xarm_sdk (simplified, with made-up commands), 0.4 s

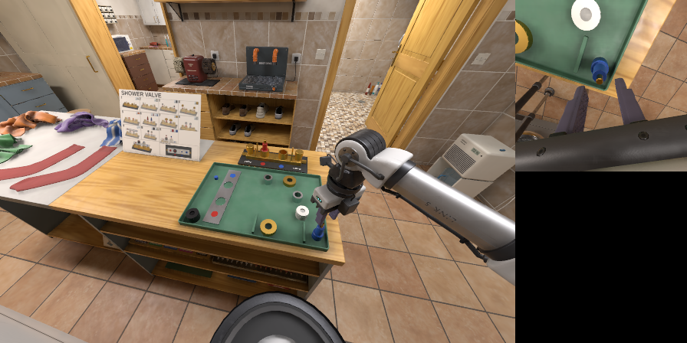R 555 -94 973, 1 0 -100, 61 -80 1, 36. Base. Camera 251 21 1380, 72 19 -67, 25 -97 0
arm.set_servo_cartesian([555.3, -94.5, 973.4, 179.7, -0.6, 37.3])
arm.set_gripper_position(275)
base.move(0.0, 0.0, 0.0)

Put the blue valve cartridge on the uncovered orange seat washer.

arm.set_servo_cartesian([554.1, -93.0, 958.9, 179.7, -0.4, 37.3])
